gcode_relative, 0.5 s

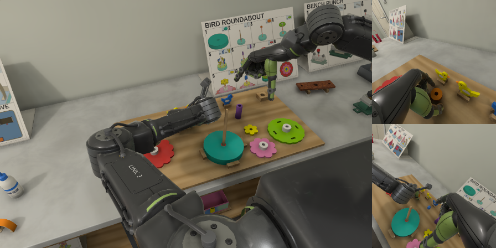R 454 -83 238, -6 21 -98, 92 39 3, 72, tips 15 -12 123, 15 106 124, 6 44 74, -10 41 66, -22 39 60. L 596 93 28, 41 -23 -88, -50 -87 0, 31, tips 15 -15 124, 15 -78 125, 6 -44 75, -10 -40 66, -21 -39 60. Base. Camera -38 265 641, 70 -21 -68, -32 -95 -4

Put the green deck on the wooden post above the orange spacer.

T1 G91 G1 X0.0 Y0.0 Z0.0 A0.0 B0.0 C0.0 S39.9
T1 M100 (thumb) -0.4 21.8 1.6
T1 M100 (index) 0.1 -23.4 1.7
T2 G91 G1 X0.0 Y0.0 Z0.0 A0.0 B0.0 C0.0 S20.3
T2 M100 (thumb) -0.1 -7.7 0.1
T2 M100 (index) 0.0 7.7 0.0
